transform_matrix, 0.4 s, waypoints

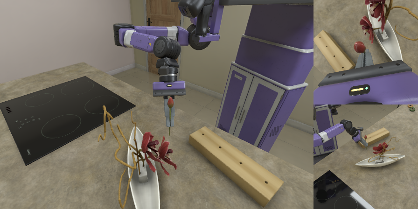R 632 393 136, 15 53 -83, 96 -29 -2, 3. Camera 820 791 510, -27 -78 -56, -94 33 -1
matrix: 0.253 0.956 0.150 0.632 0.794 -0.293 0.533 0.393 0.553 -0.016 -0.833 0.136; gripper: 0.003

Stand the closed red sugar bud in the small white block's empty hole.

matrix: 0.437 0.858 0.270 0.749 0.719 -0.514 0.468 0.412 0.541 -0.010 -0.841 0.137; gripper: 0.000
